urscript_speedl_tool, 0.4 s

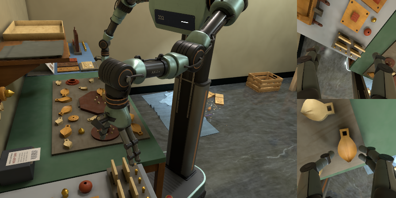R -284 669 1631, 1 100 0, 4 0 100, 60, tips 0 -39 146, 12 38 146, -12 38 146. L -69 458 551, 0 100 0, -73 0 69, 126, tips 0 75 145, 12 -74 147, -12 -74 147. Base. Camera 720, 2 47 88, 100 -5 0

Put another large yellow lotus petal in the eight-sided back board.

speedl(in_tool([-0.002, 0.002, 0.021, 0.00, 0.02, 0.00]), a=5) # right
rq_move(132) # right
set_thumb([0.000, 0.000, 0.000]) # right
set_index([0.000, 0.000, 0.000]) # right
set_middle([0.000, 0.000, 0.000]) # right
speedl(in_tool([0.000, 0.000, 0.000, 0.00, 0.00, 0.00]), a=5) # left
rq_move(0) # left
set_thumb([0.000, 0.000, 0.000]) # left
set_index([0.000, 0.000, 0.000]) # left
set_middle([0.000, 0.000, 0.000]) # left
set_base([0.000, 0.000, 0.000])
